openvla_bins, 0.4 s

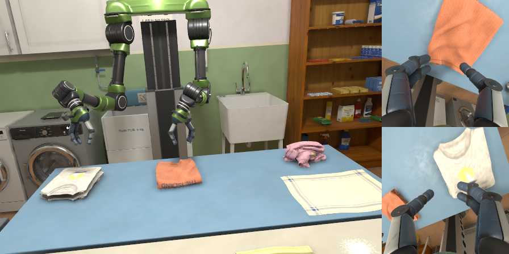R -471 62 1190, 9 99 12, -92 4 40, 44, tips 0 -31 145, 12 31 146, -12 30 147. L -42 63 1300, 5 97 22, -89 15 -44, 56, tips 0 37 146, 12 -36 146, -12 -36 146. Base. Camera 1458, -6 -95 -31

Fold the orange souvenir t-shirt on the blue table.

169 125 154 135 146 132 82 128 126 129 128 128 129 128 129 129 144 133 137 132 100 120 86 128 125 128 128 131 128 128 130 128 128 128 128
